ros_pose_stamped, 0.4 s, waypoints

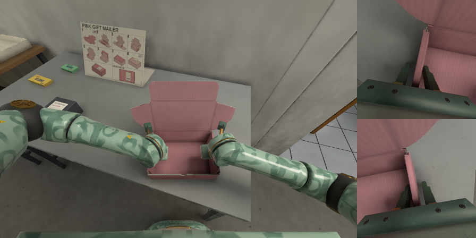R 400 -138 809, 40 -6 -92, 2 -100 7, 29. L 395 108 804, 37 14 -92, 0 -99 -15, 34. Base. Head 0 52. Camera 142 0 1356, 62 0 -79, 0 -100 0
right_pose: {position: {x: 0.3996, y: -0.1383, z: 0.8087}, orientation: {x: 0.978, y: 0.016, z: 0.203, w: 0.034}}
right_gripper: {position: 0.0287}
left_pose: {position: {x: 0.3947, y: 0.1079, z: 0.8038}, orientation: {x: -0.979, y: 0.013, z: -0.189, w: 0.076}}
left_gripper: {position: 0.0341}
base: {forward: 0.0000, left: 0.0000, turn_left: 0.000}
head: {pan: 0.001, tilt: 0.907}

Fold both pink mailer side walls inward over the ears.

right_pose: {position: {x: 0.4003, y: -0.1371, z: 0.8507}, orientation: {x: 0.977, y: 0.022, z: 0.203, w: 0.059}}
right_gripper: {position: 0.0704}
left_pose: {position: {x: 0.3984, y: 0.1036, z: 0.8456}, orientation: {x: -0.976, y: 0.000, z: -0.209, w: 0.064}}
left_gripper: {position: 0.0703}
base: {forward: 0.0000, left: 0.0001, turn_left: 0.000}
